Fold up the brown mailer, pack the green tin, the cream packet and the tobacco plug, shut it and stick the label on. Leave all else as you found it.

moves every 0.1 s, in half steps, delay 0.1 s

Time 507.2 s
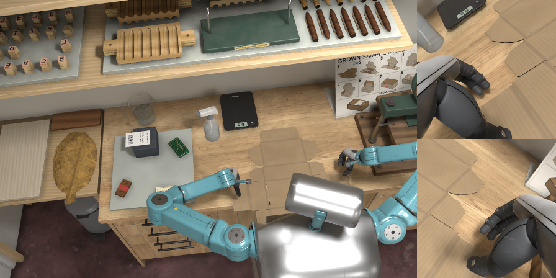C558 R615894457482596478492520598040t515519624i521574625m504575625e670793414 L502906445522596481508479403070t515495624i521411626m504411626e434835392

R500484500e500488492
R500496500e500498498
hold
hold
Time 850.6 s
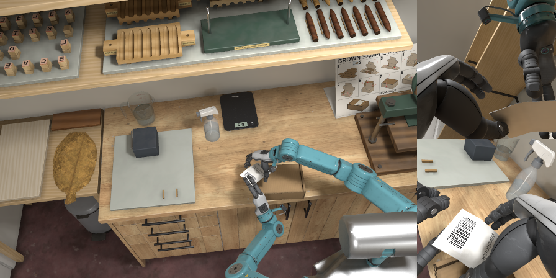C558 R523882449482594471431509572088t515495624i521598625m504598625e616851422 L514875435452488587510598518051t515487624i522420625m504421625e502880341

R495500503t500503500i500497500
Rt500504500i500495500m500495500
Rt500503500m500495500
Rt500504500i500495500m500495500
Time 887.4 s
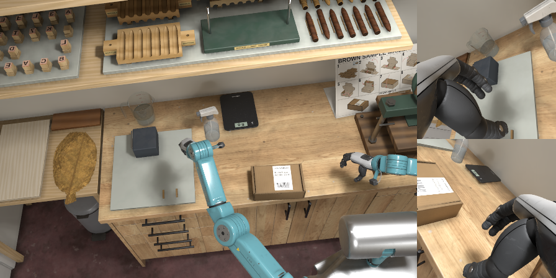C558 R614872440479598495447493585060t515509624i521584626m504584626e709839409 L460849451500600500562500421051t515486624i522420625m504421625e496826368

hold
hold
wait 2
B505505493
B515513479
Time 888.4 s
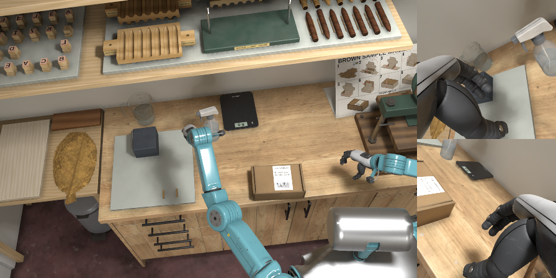C558 R614872445478598498458493591060t515509624i521584626m504584626e703839400 L462848475500600500551500414051t515486624i522420625m504421625e486826392

B545536437
B542533442
B535528450
B526522462
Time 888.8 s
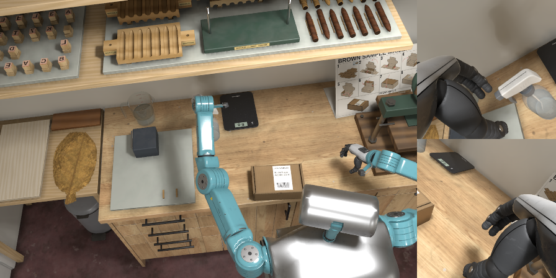C558 R614872453478598502476493597060t515509624i521584626m504584626e694839392 L470849510500600500534500406051t515486624i522420625m504421625e479826422

B515513477
hold
hold
hold
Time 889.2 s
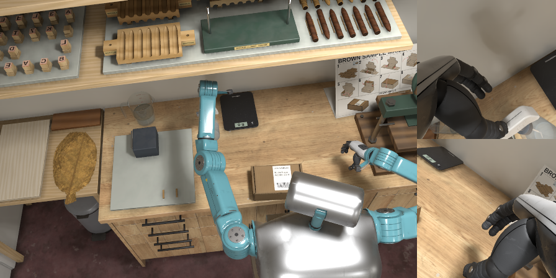C558 R615872455478598503482493598060t515509624i521584626m504584626e692839390 L475848520500600500529500404051t515486624i522420625m504421625e479826429

hold
hold
hold
hold
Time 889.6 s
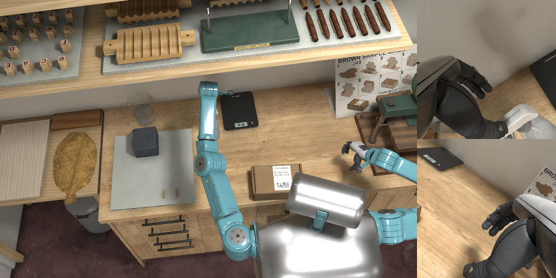C558 R615872454478598503481493598060t515509624i521584626m504584626e692839390 L475848520500600500529500404051t515486624i522420625m504421625e479826429

hold
hold
L500506500
L500514500
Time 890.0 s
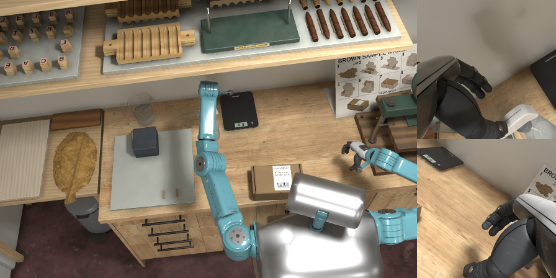C558 R615872454478598503481493598060t515509624i521584626m504584626e692839390 L475848520500600500529500404051t515486624i522420625m504421625e478826429

L498528498
L498538498
L498546498
L498548498
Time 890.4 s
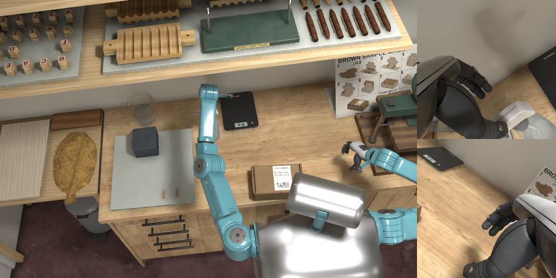C558 R615872454478598503481493598060t515509624i521584626m504584626e692839390 L475855519500600500529500404051t515486624i522420625m504421625e477832428

L498548498
L498542500
L498532500
L500520500
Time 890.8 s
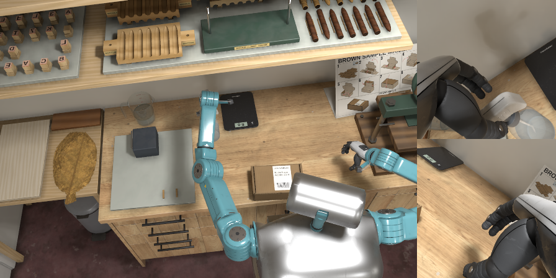C558 R615872454478598503481493598060t515509624i521584626m504584626e692839390 L474864519500600500529500404051t515486624i522420625m504421625e475838427

hold
L500504500500498500500
L500500500
Lt500495500i500505500m500505500
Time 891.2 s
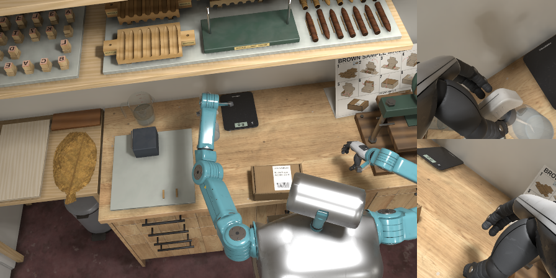C558 R615872454478598503481493598060t515509624i521584626m504584626e692839390 L474866519500600500530500405051t515486624i522420625m504421625e475839427

hold
Li500505500m500505500
Lt500496500i500505500m500505500
Li500505500m500505500
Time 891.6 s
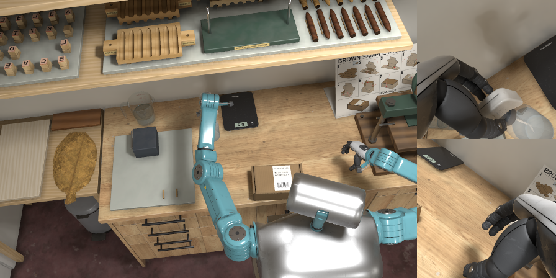C558 R615872454478598503481493598060t515509624i521584626m504584626e692839390 L474866519500600500530500405041t515482624i522426625m504426625e475839427

Lt500497500i500505500m500505500
Lt500497500i500505500m500505500
Lt500497500i500505500m500505500
Lt500497500i500505500m500505500
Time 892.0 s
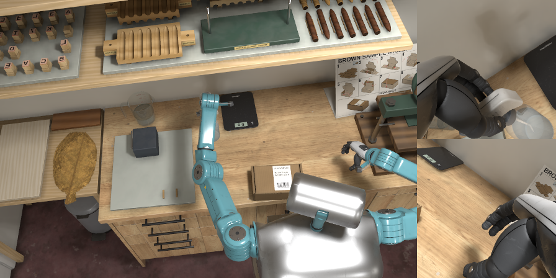C558 R615872454478598503481493598060t515509624i521584626m504584626e692839390 L474866519500600500530500405029t515478624i521433625m505433626e475839427

Lt500496500i500505500m500505500
Li500505500m500505500
Lt500496500i500505500m500506500
Lt500501500i500501500m500503500
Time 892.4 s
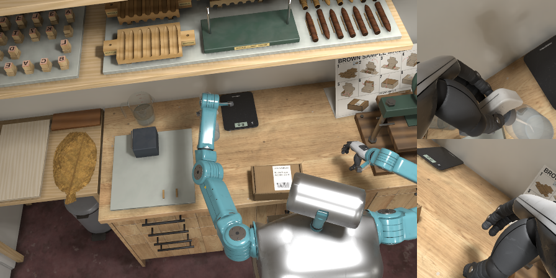C558 R615872454478598503481493598060t515509624i521584626m504584626e692839390 L474866519500600500530500405022t515475624i522438626m505438626e475839427

Lt500491498i499505498m500503498
Lt501481495i499511496m500505497
Lt502473491i499515494m500508496
Lt502475492i499515494
Lt502475492i499517494m500510496
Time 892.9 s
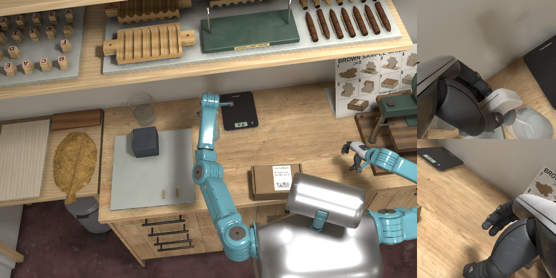C558 R615872454478598503481493598060t515509624i521584626m504584626e692839390 L474866519500600500530500405018t515473624i521440625m504440625e475839427

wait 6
L500494500
L500484498
L501468494
L505456487
L515464460500492500500
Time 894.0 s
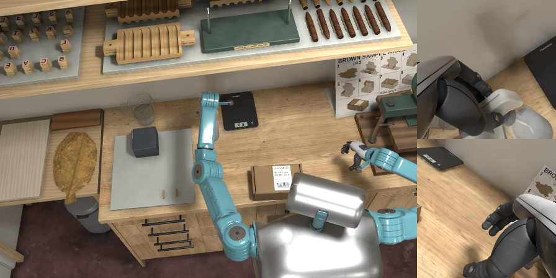C558 R615872454478598503481493598060t515509624i521584626m504584626e692839390 L474862518500600500530500405018t515473624i521440625m504440625e475837427

L524478434500484500500
L530494416500482500500
L531496413498482500500
L533498413498482500500e475536474
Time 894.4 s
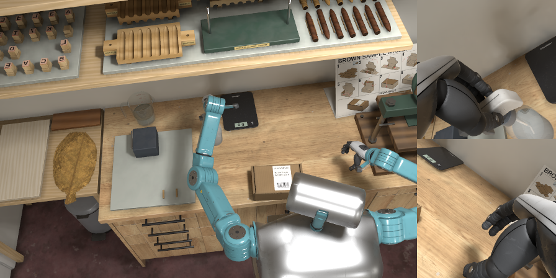C558 R615872454478598503481493598060t515509624i521584626m504584626e692839390 L479858505500600501539501408018t515473624i521440625m504440625e468848421

L532498415498482500500
L532500415498482500500
L532498415498482498500e469498481
L532496415498482498500e434448476
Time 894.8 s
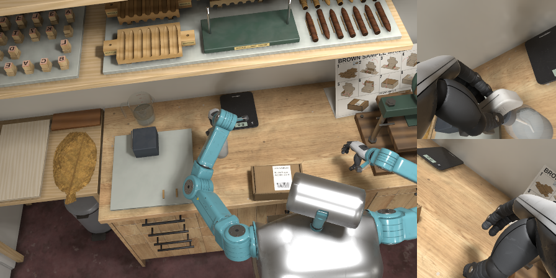C558 R615872454478598503481493598060t515509624i521584626m504584626e692839390 L487858484500600501552501415018t515473624i521440625m504440625e463852416

L530496414498482500500e423410476
L529500412496482499500e436400476
L531500413496482499500e459402483
L530498414497482497500e472408486
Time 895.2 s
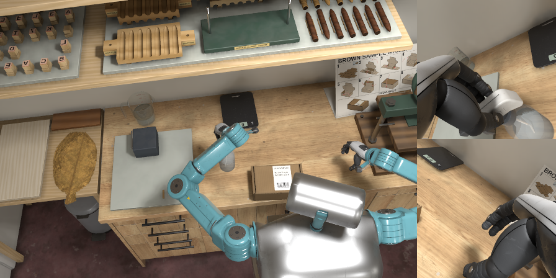C558 R615872454478598503481493598060t515509624i521584626m504584626e692839390 L493858469499600501561501421018t515473624i521440625m504440625e450834412

L528500418497482497500e488416491
L519512439498486500500e495442495
L512524464498490500500e498470498
L505524485e498484498
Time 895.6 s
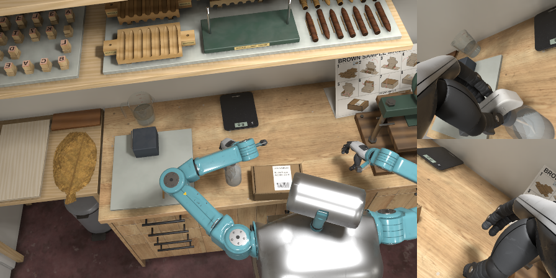C558 R615872454478598503481493598060t515509624i521584626m504584626e692839390 L498861453500600501570501429018t515473624i521440625m504440625e448822410

L503516497e502490500
Le500496500
L500500500
hold
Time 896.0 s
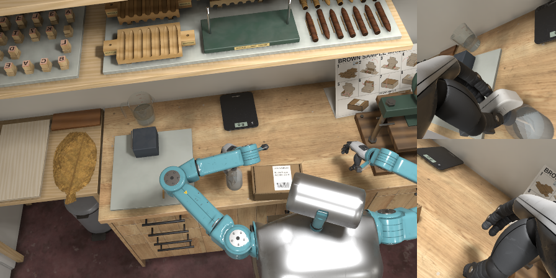C558 R615872454478598503481493598060t515509624i521584626m504584626e692839390 L498864453500600500570500429018t515473624i521440625m504440625e448821410

hold
hold
hold
L500500500e498488498
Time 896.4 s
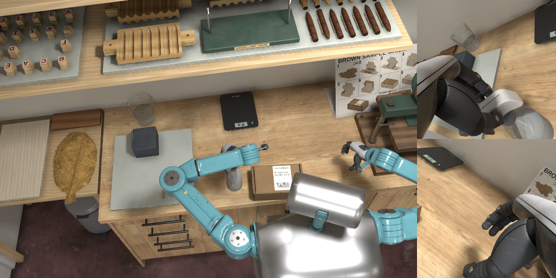C558 R615872454478598503481493598060t515509624i521584626m504584626e692839390 L498864453500600500570500429018t515473624i521440625m504440625e448821410

L500502500e498486498
L500504500e498486498
L500506498e498488498
L500506500e498490498
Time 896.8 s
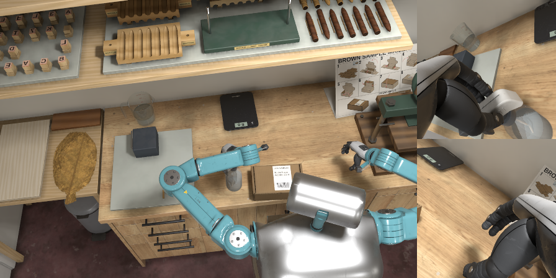C558 R615872454478598503481493598060t515509624i521584626m504584626e692839390 L498865453500600500570500429018t515473624i521440625m504440625e448818410

L500506500e502494500
L500504500e498490498
Le498488498
L500498500e500502500
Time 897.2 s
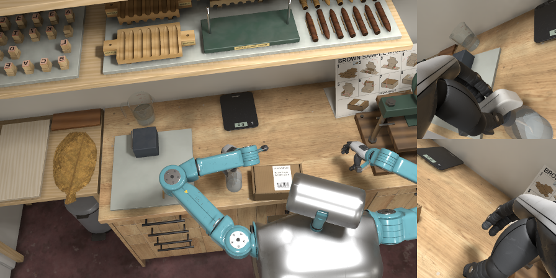C558 R615872454478598503481493598060t515509624i521584626m504584626e692839390 L498866453500600500570500429018t515473624i521440625m504440625e448816409

Le500512502
hold
R500500500
hold
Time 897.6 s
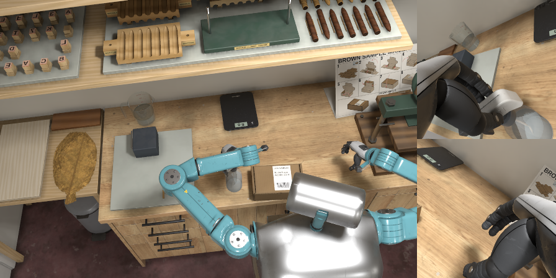C558 R615872454478598503481493598060t515509624i521584626m504584626e692840390 L498866453500600500570500429018t515473624i521440625m504440625e447817410

hold
L502500500
L502502498t502480494i499512495m500506497e502490500
Lt500493499i500504499m500502499
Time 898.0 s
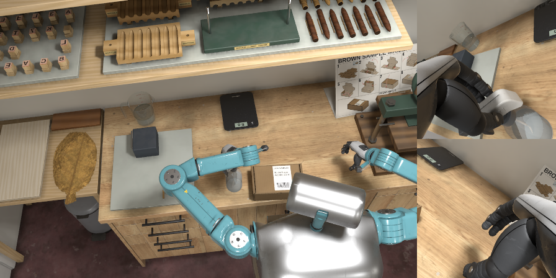C558 R615872454478598503481493598060t515509624i521584626m504584626e692840390 L498866453500600500571500429018t515473624i521440625m504440625e448817410

L500502500t500501500i500499500m500499500
Lt500501500i500499500m500499500
Lt500502500i500498500m500498500
Lt500502500i500498500m500498500
Lt501505500i500493500m500493500
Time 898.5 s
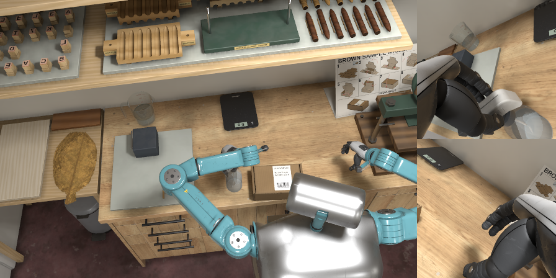C558 R615872454478598503481493598060t515509624i521584626m504584626e692840391 L498866453500600500570500429024t514476624i521437626m504437626e448816409

Lt501509500i500488500m500488500
Lt500513500i500484500m500484500
Lt500515500i500483500m500483500
Lt500513500i500485500m500485500
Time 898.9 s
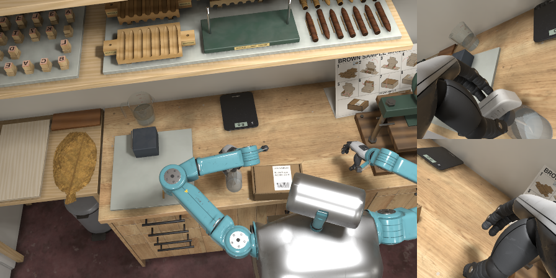C558 R615872454478598503481493598060t515509624i521584626m504584626e692840391 L498866453500600500570500429059t515491625i521418626m504418626e448816409

Lt500507500
hold
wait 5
L500498500
L500490500
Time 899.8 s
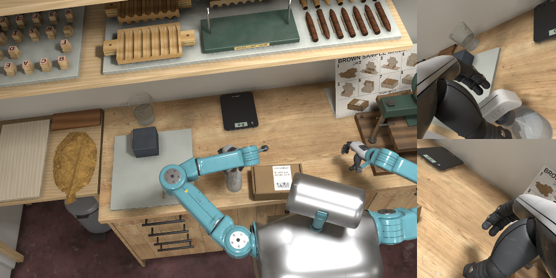C558 R615872454478598503481493598060t515509624i521584626m504584626e692840391 L498866453500600500570500429070t515496624i521411626m504411626e448816409

Re500498500 L500478500e501474496
L500458500e502450490
L500440498e505434485
L499432494e507430479
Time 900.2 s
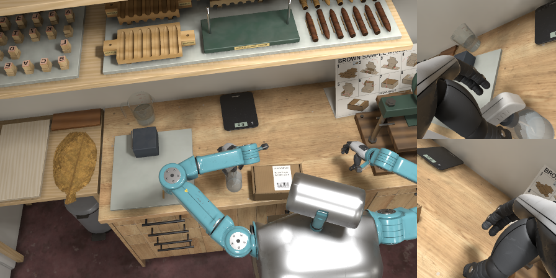C558 R615872454478598503481493598060t515509624i521584626m504584626e692839390 L498860453500600500570500429070t515496624i521411626m504411626e448807408

L495432485e499430467
L485442456e488434448
L475454427e473450433
L469468414e466474431
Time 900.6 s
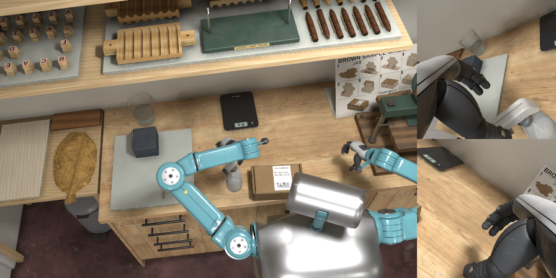C558 R615872454478598503481493598060t515509624i521584626m504584626e692839390 L496847446500600500570500429070t515496624i521411626m504411626e446794397

L471478416e467482432
L479488436e475490446
L486492458e485498466
L492496480
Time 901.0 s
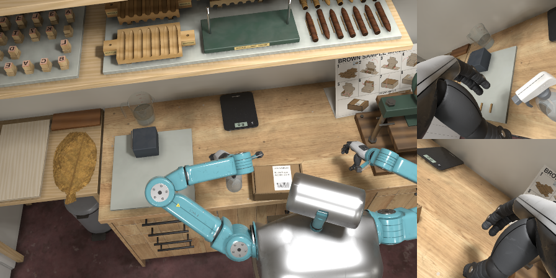C558 R615872454478598503481493598060t515509624i521584626m504584626e692840390 L491842431500600501570500429070t515496624i521411626m504411626e440792386

hold
hold
hold
hold
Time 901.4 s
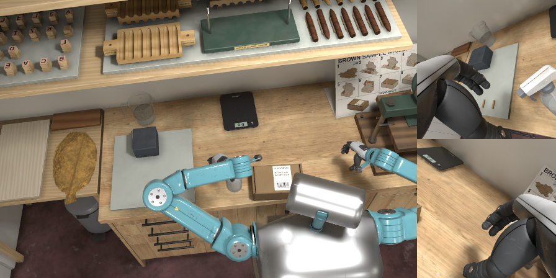C558 R615872454478598503481493598060t515509624i521584626m504584626e692840390 L490842429500600500570500429070t515496624i521411626m504411626e440792386

hold
hold
hold
hold
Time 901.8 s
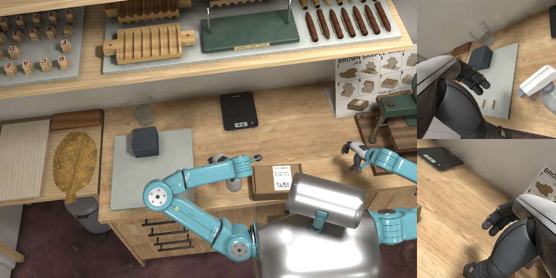C558 R615872454478598503481493598060t515509624i521584626m504584626e692840390 L490842429500600500571500429070t515496624i521411626m504411626e440792386

hold
hold
hold
hold
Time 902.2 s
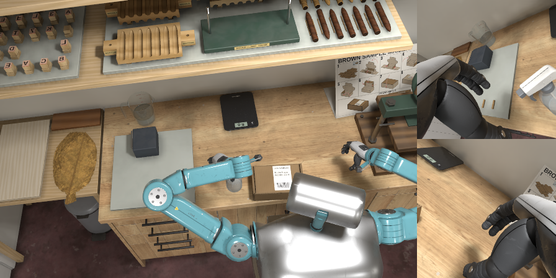C558 R615872454478598503481493598060t515509624i521584626m504584626e692840390 L490842429500600500571500429070t515496624i521411626m504411626e440792386

done
